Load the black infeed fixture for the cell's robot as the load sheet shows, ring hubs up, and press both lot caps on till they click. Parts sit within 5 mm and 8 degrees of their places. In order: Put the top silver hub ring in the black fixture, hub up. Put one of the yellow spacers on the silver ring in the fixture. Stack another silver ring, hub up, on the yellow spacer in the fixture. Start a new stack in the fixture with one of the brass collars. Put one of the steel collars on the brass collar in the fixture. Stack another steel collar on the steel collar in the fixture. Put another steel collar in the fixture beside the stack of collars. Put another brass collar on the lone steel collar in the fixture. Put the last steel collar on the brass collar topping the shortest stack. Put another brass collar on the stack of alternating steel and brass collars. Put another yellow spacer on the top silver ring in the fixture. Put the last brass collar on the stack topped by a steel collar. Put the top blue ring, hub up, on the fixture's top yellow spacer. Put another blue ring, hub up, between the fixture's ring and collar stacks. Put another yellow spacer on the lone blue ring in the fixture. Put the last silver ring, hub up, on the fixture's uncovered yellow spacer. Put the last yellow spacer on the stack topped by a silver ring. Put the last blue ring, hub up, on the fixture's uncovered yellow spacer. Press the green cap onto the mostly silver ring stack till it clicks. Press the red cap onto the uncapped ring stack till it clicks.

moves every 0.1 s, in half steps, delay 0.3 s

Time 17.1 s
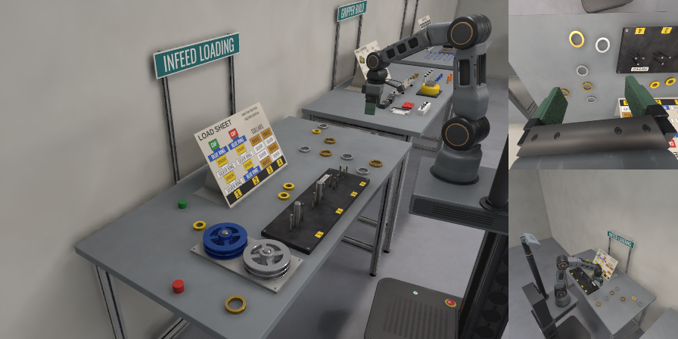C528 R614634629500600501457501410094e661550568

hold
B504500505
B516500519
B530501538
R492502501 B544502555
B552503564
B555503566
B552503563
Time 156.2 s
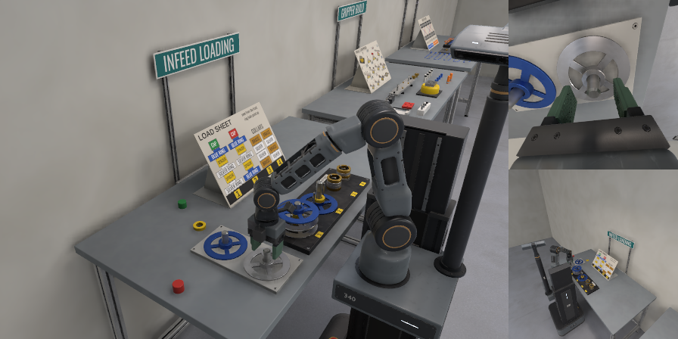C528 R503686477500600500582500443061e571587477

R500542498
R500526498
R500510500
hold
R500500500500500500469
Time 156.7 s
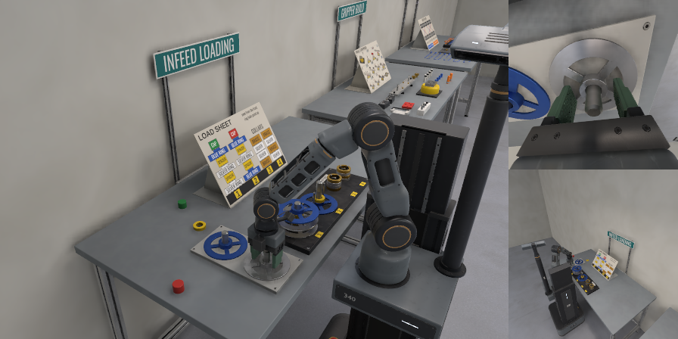C528 R503695477500600500582500443061e565589477

hold
hold
hold
hold
hold
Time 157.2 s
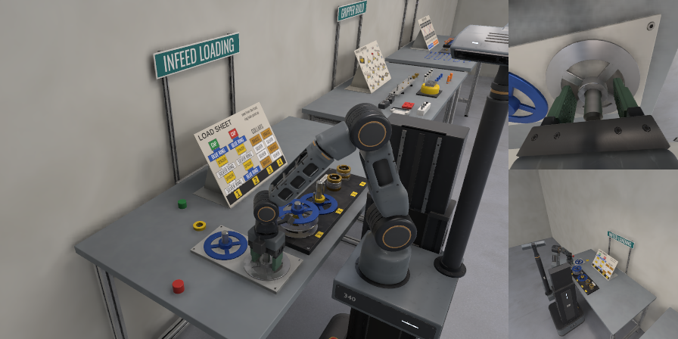C528 R503696477500600500582500443060e564589477

hold
hold
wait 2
R500468500
R500434500
R500400502
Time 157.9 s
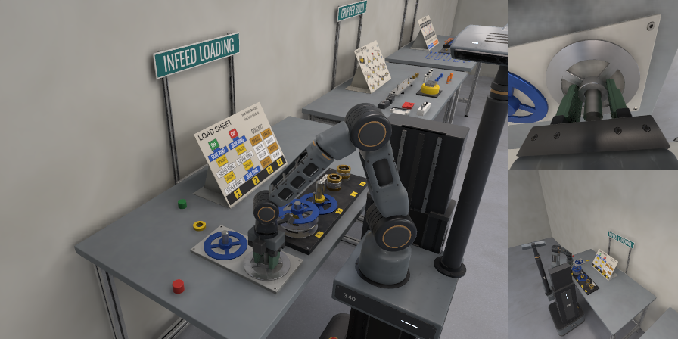C528 R503696477500600500582500443042e564589477

R499382506
R501380527
R507392550
R515432582
R519468607500502500500
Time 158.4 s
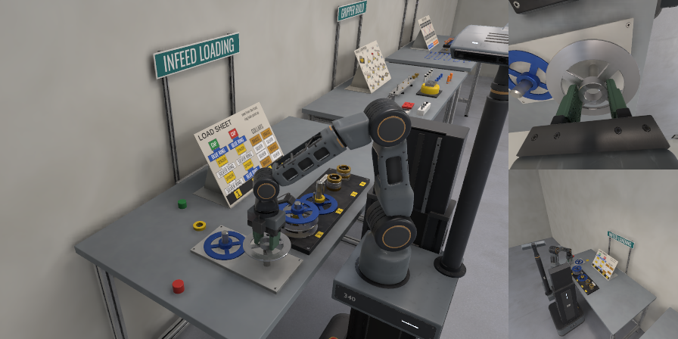C528 R503675478500600500582500443042e575586477

R527492621
R536498623
R548502617
R554502614
R561502609500500500500
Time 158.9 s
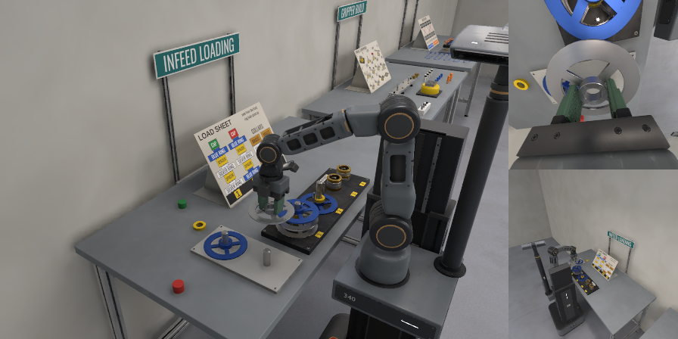C528 R508664502500600499582500442042e583585478

R570502604
R580502598
R587502593502500500500
R592502586
R594502576
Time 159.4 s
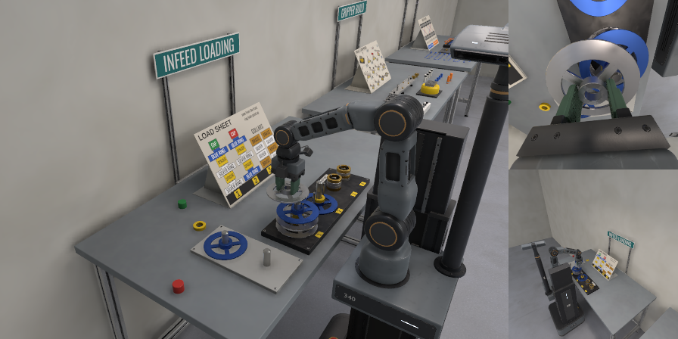C528 R524665530500600499582499442042e584585481

R586502563
R572500550
R550500536
R534498525
R518498511
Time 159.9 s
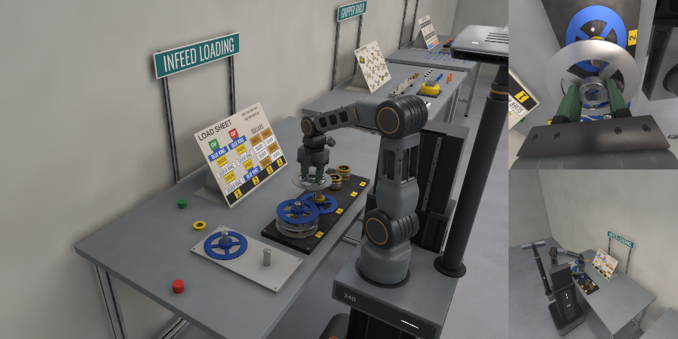C528 R546666549500600499582500442042e586585482

hold
hold
hold
hold
R500510500
R500524500
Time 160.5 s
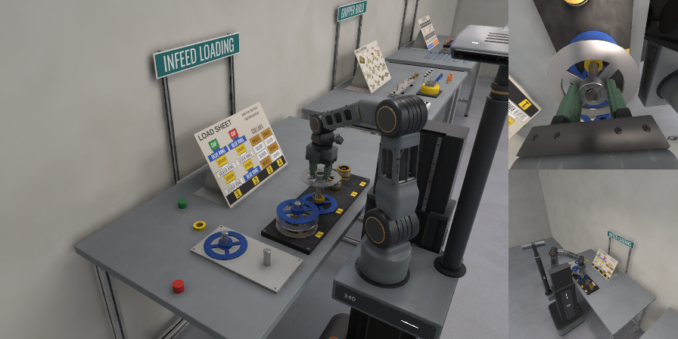C528 R553666554500600500582500442042e586585484

R500534498
R500536498
R500548498
R500558500
R500558498
R502548498
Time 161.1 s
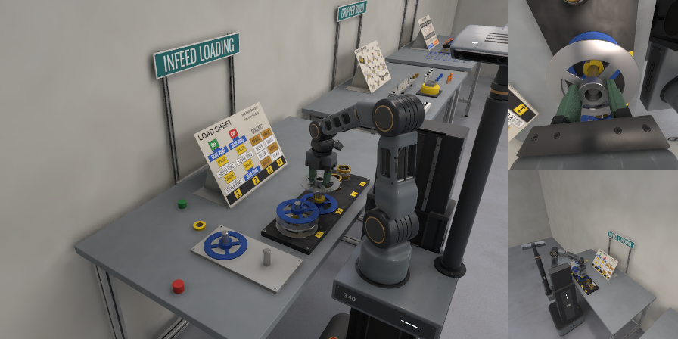C528 R553673553500600500582500442042e585585486

R502526498
R500506500
hold
hold
R500500500500500500512
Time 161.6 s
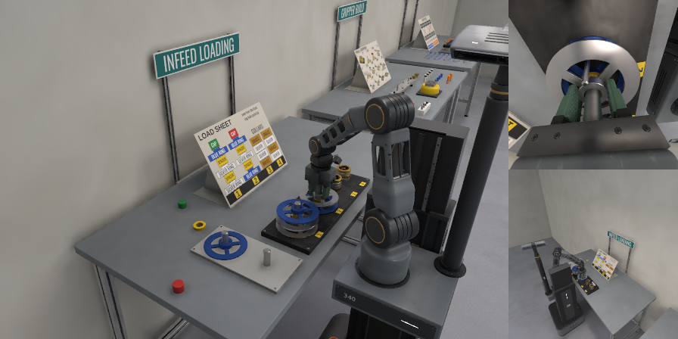C528 R553687553500600500582500443042e582587493

hold
hold
hold
hold
hold
hold
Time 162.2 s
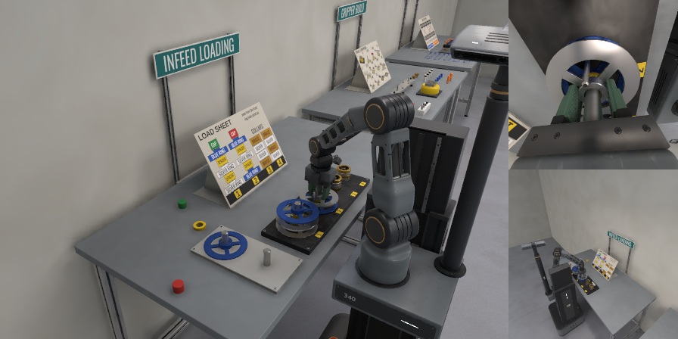C528 R553687553500600500582500442042e582587493

hold
R500468500
R496434499500500500507
R479406492
R456404484
R422436473
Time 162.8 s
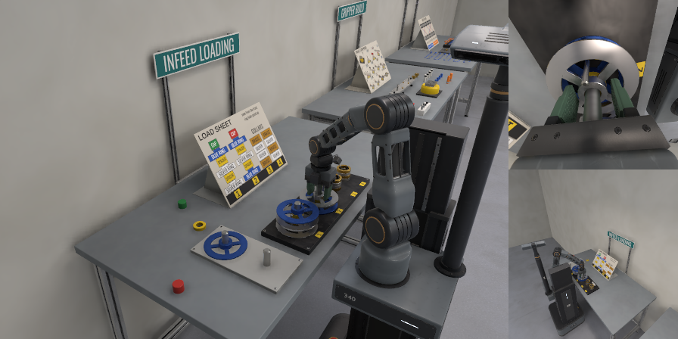C528 R553685553500600500582500442054e583587492

R394480468
R377512473
R371522480
R371528482
R371532480
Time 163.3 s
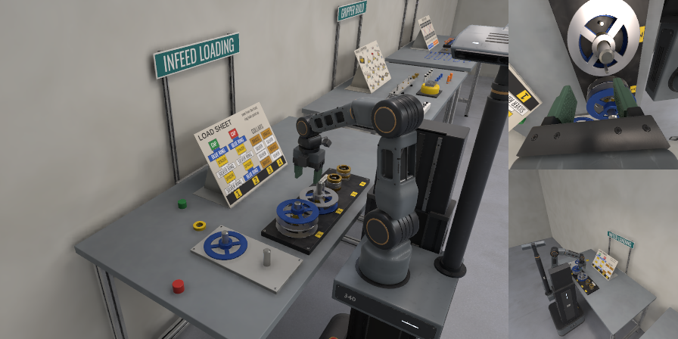C528 R538667548500600500582500442061e583586485

R374534475
R376536469
R376538467
R376538465
R376538465
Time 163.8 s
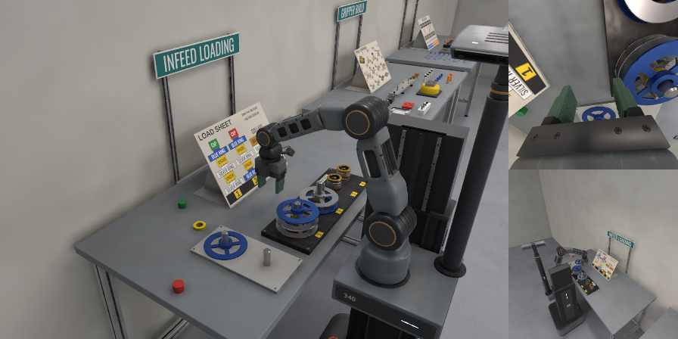C528 R506673543500600500582500442061e566591496

R376538465
R378538467
R382538468
R395534473
R413528476500498500500
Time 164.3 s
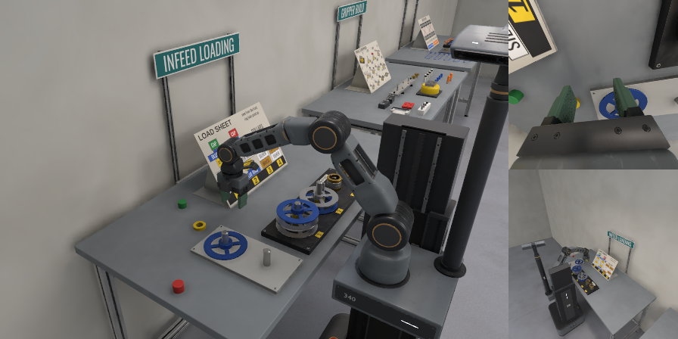C528 R474682535500600500582500442061e544604500

R436520484
R457516490
R479508494
hold
hold
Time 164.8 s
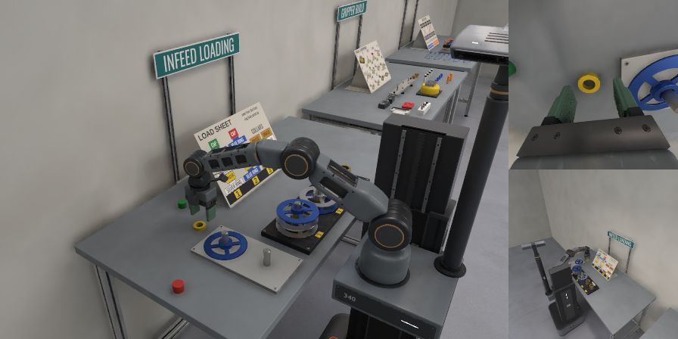C528 R449689528501600500582499443061e526623500

hold
hold
R500520500
R500538500
R500548500
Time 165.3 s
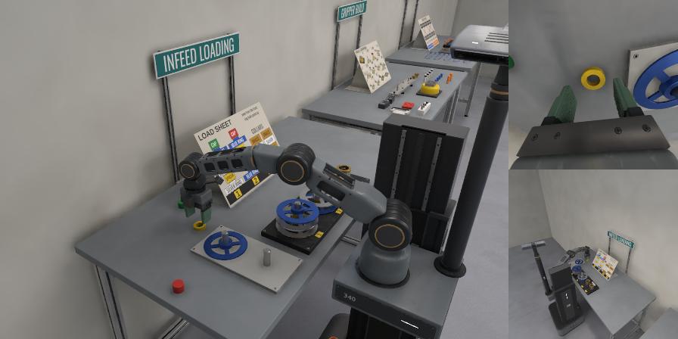C528 R447690528500600500582499443061e525626500

R500542500
R500526498
hold
hold
R500500500500500500469
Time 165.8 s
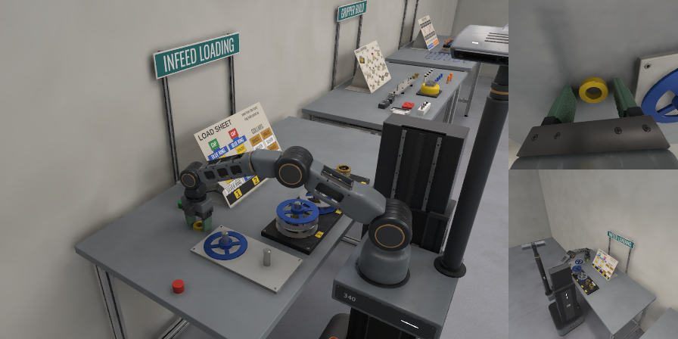C528 R446699528500600500582499443061e523629500

hold
hold
hold
hold
hold
hold
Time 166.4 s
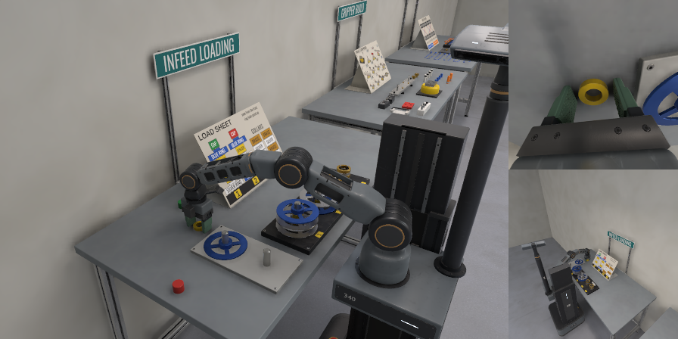C528 R446700527500600500582499443060e523629500

hold
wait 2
R509468504
R525440507
R564434516
R599452524500500500500
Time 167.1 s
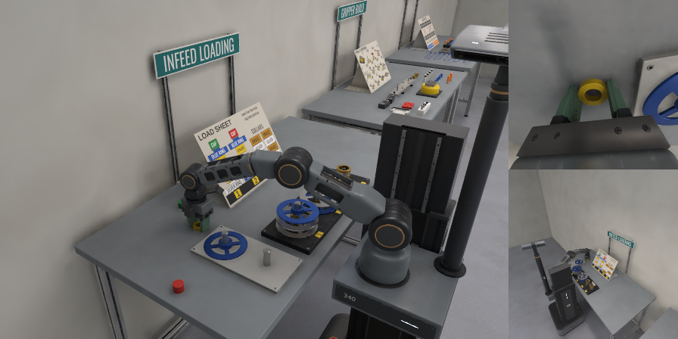C528 R446700527500600500582499443043e523629500

R620462530
R626464531
R626466531
R624464531
R624464531
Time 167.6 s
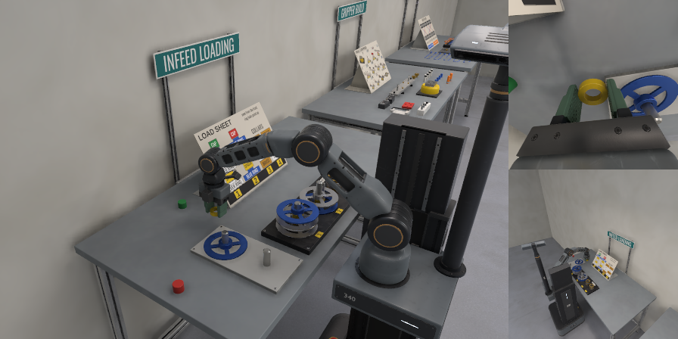C528 R465687532499600500582500443043e538609500

R626464531
R626466531
R624468531
R626468533
R626470533500500500500
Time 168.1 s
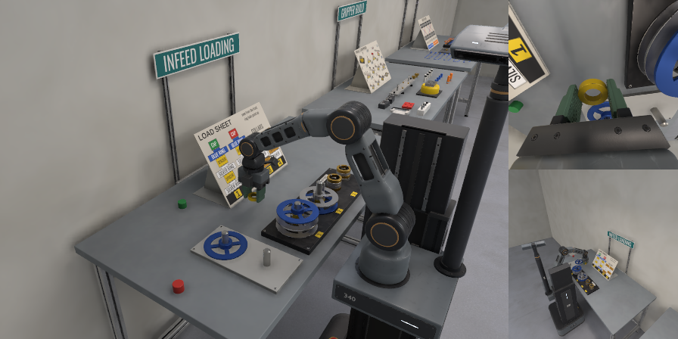C528 R497678540499600500582500443043e561593497

R626474531
R622478531
R611482529
R593488523
R570494517
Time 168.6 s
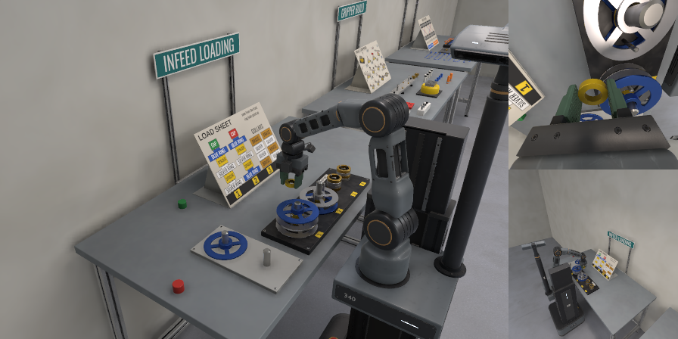C528 R530670548499600500582501443043e579586489

R545498512
R521500508
hold
hold
hold
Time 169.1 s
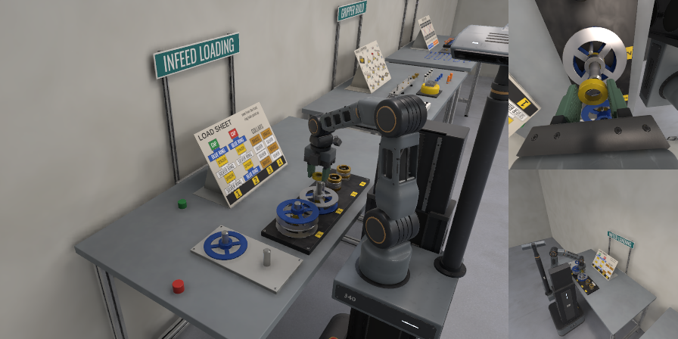C528 R552668553499600500582501443043e586585484

hold
R502510500
R504522501
R504528501
R502530500
R500540500
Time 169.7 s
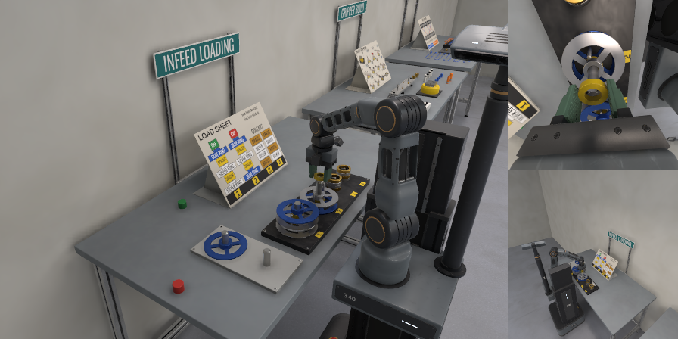C528 R553669554500600500582500443043e586585484

R500552500
R502552500
R502552500
R502530500
hold
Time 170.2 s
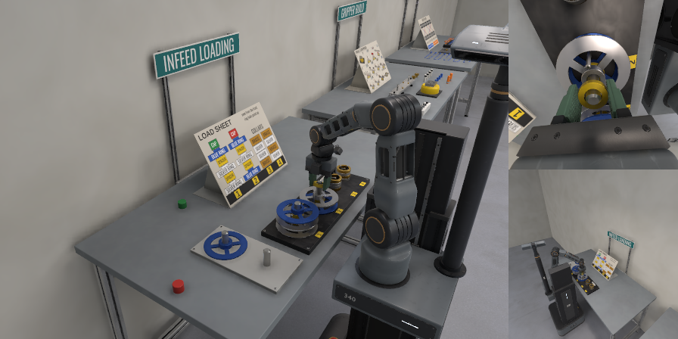C528 R553678554500600501582501443042e584586488

hold
hold
R500500500
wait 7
R500500500500500500513
hold
hold
hold
hold
hold
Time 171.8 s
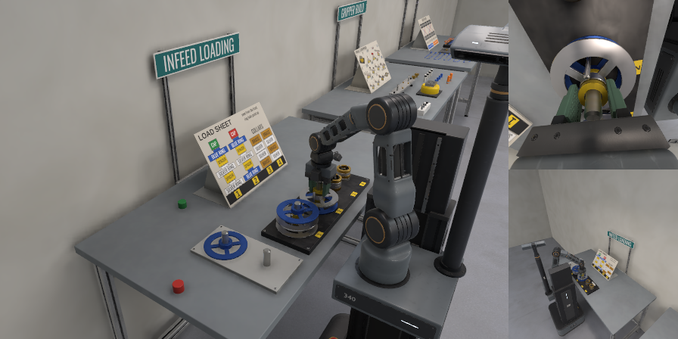C528 R553683554500600500582500443041e583586491

hold
hold
R498470498
R492442490500500500507
R468432466
R440442438
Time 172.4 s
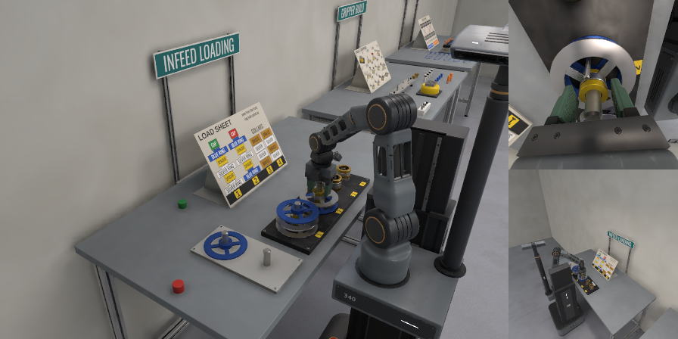C528 R553683554500600500582500443054e583586491

R416454424
R406468424
R397484432
R389496439
R387508439
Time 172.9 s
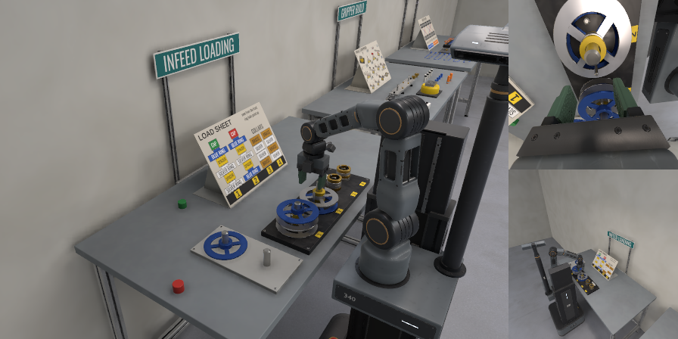C528 R542669543500600501582500443061e587585481

R390518435
R397526430
R399534429
R399540432500502500500
R398544436
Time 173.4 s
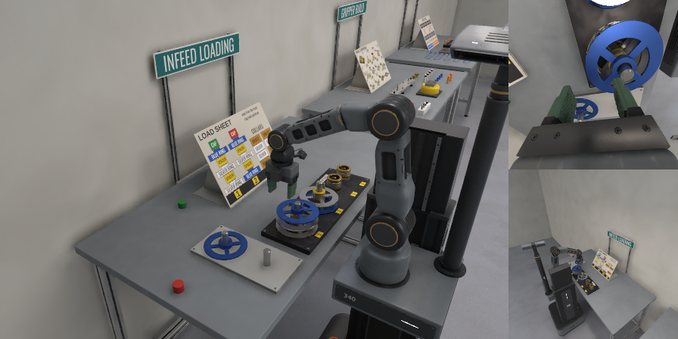C528 R514668526500600500582500443061e579586484

R397546438
R401546443
R411542451
R426538460
R449526470
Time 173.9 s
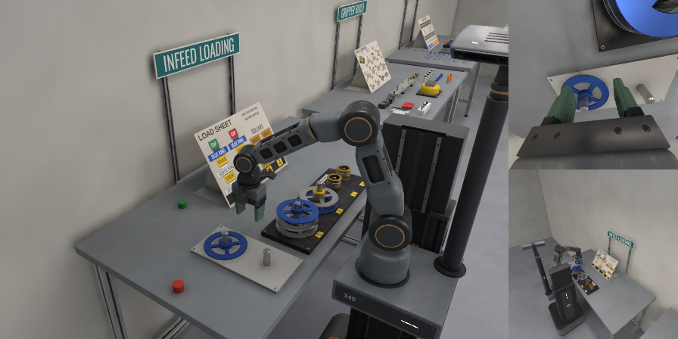C528 R488677509501600501582500442061e560591486

R465518481
R483510491
hold
hold
hold
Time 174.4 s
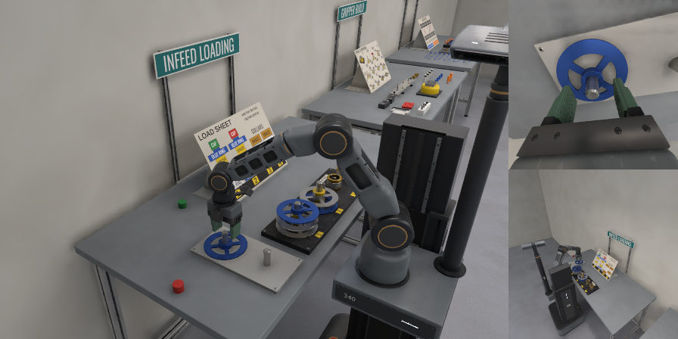C528 R471685500500600500582500442061e546599485

hold
R500520500
R500538500
R500548500
R500542500
R502526500
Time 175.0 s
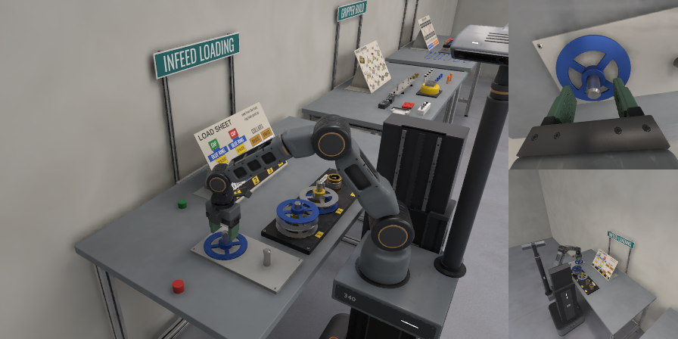C528 R471687499500600500582500442061e545600485

hold
hold
R500498500500500500469
hold
hold
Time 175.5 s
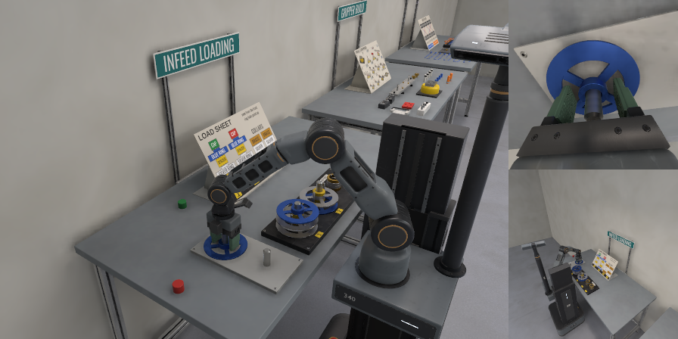C528 R471695499500600500582500442061e541602486

hold
hold
hold
hold
hold
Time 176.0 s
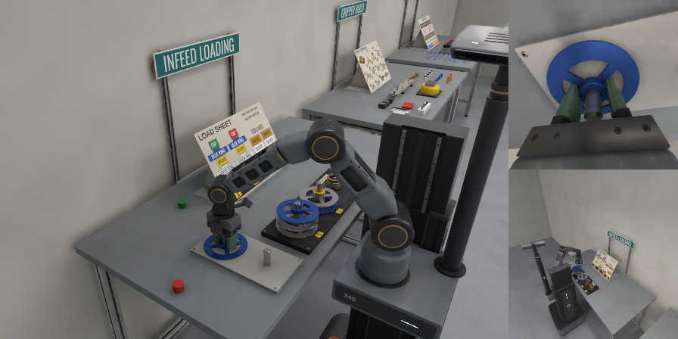C528 R471695499500600500582500442042e541602486

R500470500
R498436500
R500398502
R505380505
R525380519
R549394533
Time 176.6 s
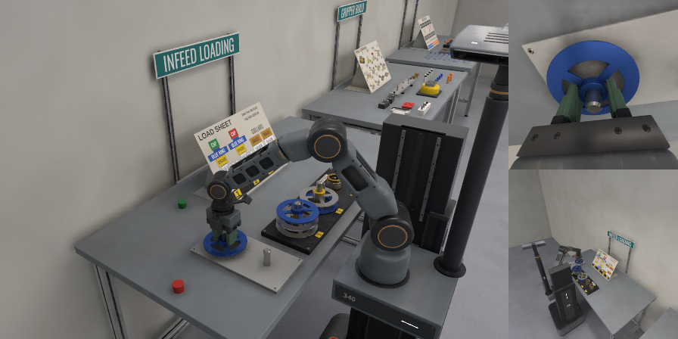C528 R471690499500600500582500442042e544600485

R576432551
R594466564
R605490570
R605498570
R605502570500500500500
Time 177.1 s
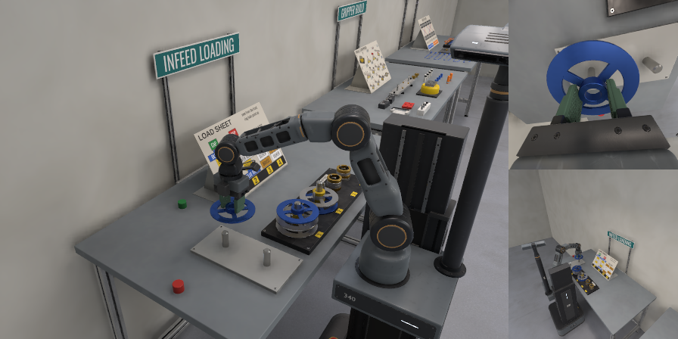C528 R480664506500600500582500442042e559592485

R607502571
R607502571
R607502571
R605504570
R607504573
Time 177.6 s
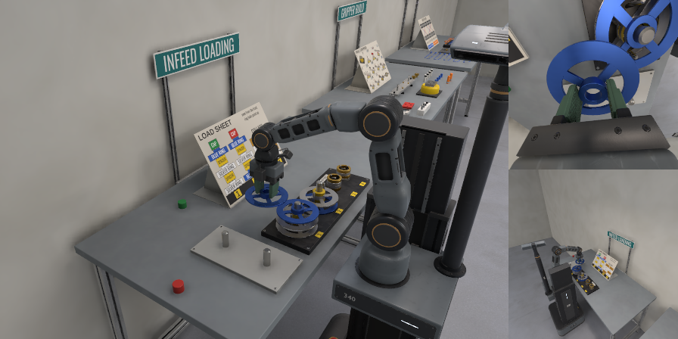C528 R507664524499600500582500442042e576586484

R605502570
R601502568
R591502559
R574502550
R554500536
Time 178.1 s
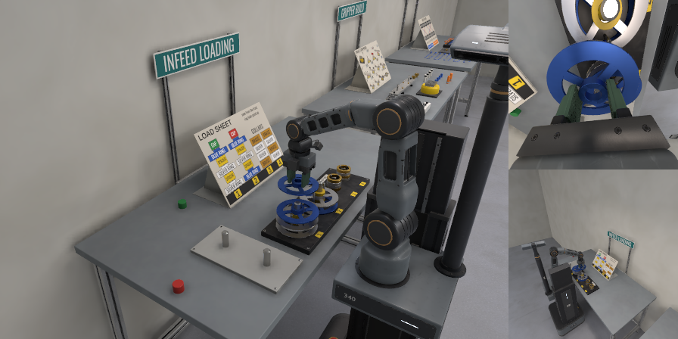C528 R535665542499600500582500442042e585585482

R534500525500500500500
R516500511
hold
hold
R500496500
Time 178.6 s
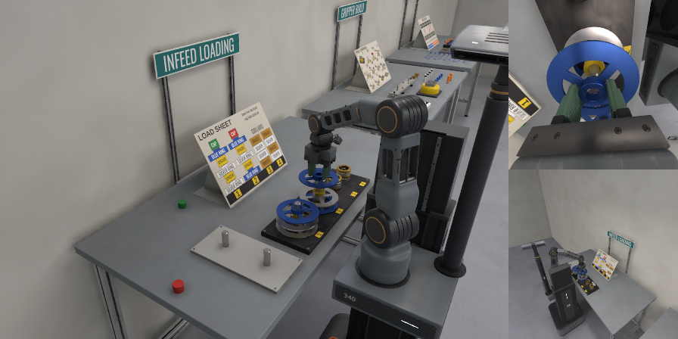C528 R552666553500600500582500442042e586585483

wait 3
R502510500
R502524500
R502534500
R500536500
R500540500
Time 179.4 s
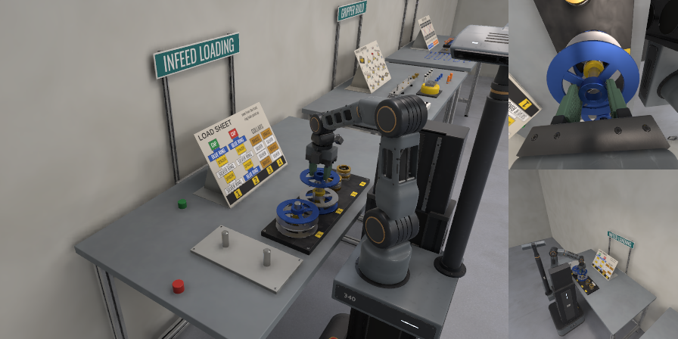C528 R552667554500600500582500442042e586585484

R500542500
R500526498
hold
R500498500
hold
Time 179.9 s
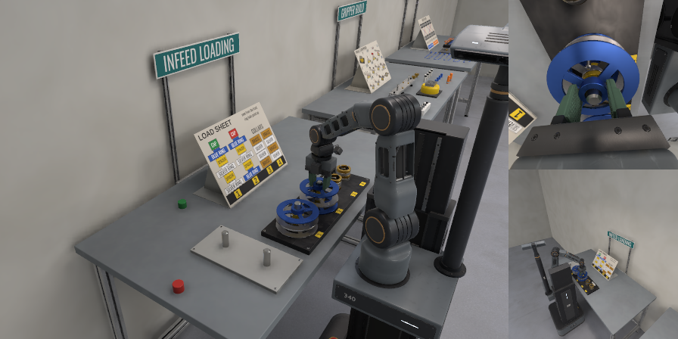C528 R553678554500600500582500442042e584586489

R500500500500500500512
hold
hold
hold
hold
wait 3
